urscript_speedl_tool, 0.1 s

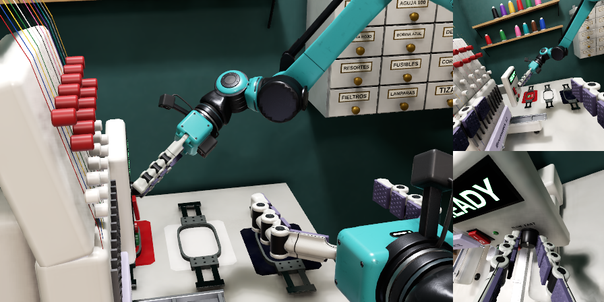R -158 483 964, -66 51 -56, -14 64 75, 25. L 85 266 501, -30 7 95, 95 4 29, 116. Camera 1533, -1 40 92, 100 1 0

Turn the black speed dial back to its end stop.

speedl(in_tool([-0.004, -0.005, 0.000, -0.32, -0.02, -0.35]), a=5) # right
rq_move(219) # right
speedl(in_tool([0.000, 0.000, 0.001, 0.00, 0.00, 0.00]), a=5) # left
rq_move(0) # left
